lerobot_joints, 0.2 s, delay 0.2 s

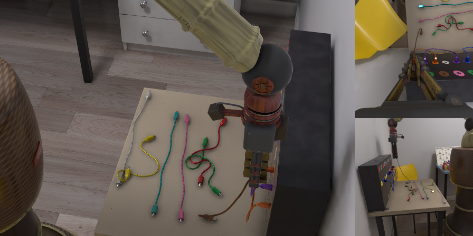R joints 12 32 24 73 0 49 -5, 703 -140 1022, 3 -1 -100, 12 99 0, 12. Torso joints 324. Camera 603 -798 1878, -5 68 -73, 100 7 -1
{"j1.pos": 11.9, "j2.pos": 31.9, "j3.pos": 24.3, "j4.pos": 73.3, "j5.pos": 0.1, "j6.pos": 48.5, "j7.pos": -5.3, "grip.pos": 9, "t1.pos": 323.6}

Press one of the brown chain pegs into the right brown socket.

{"j1.pos": 11.8, "j2.pos": 32.2, "j3.pos": 24.1, "j4.pos": 72.9, "j5.pos": 0.1, "j6.pos": 48.9, "j7.pos": -5.2, "grip.pos": 0, "t1.pos": 323.6}
